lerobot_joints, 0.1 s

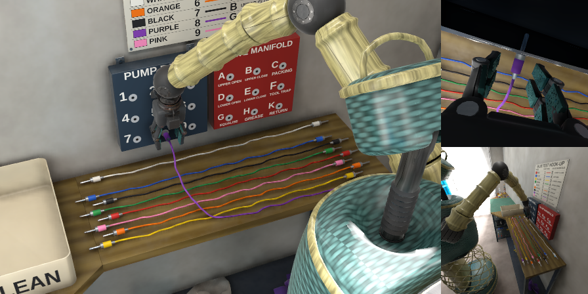R joints 134 -8 21 89 -28 -37 50, 840 36 933, 22 -4 -97, -16 -99 0, 56. Torso joints 589. Base. Camera -369 601 2007, 65 -40 -64, -52 -86 1
{"j1.pos": 133.6, "j2.pos": -8.1, "j3.pos": 21.4, "j4.pos": 88.7, "j5.pos": -27.9, "j6.pos": -36.9, "j7.pos": 50.2, "grip.pos": 50, "t1.pos": 589.2, "forward.pos": 0.0, "left.pos": 0.0, "turn_left.pos": 0.0}

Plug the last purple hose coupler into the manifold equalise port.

{"j1.pos": 134.2, "j2.pos": -7.9, "j3.pos": 21.5, "j4.pos": 89.5, "j5.pos": -27.9, "j6.pos": -36.8, "j7.pos": 50.2, "grip.pos": 50, "t1.pos": 589.2, "forward.pos": 0.3, "left.pos": 0.0, "turn_left.pos": 0.0}
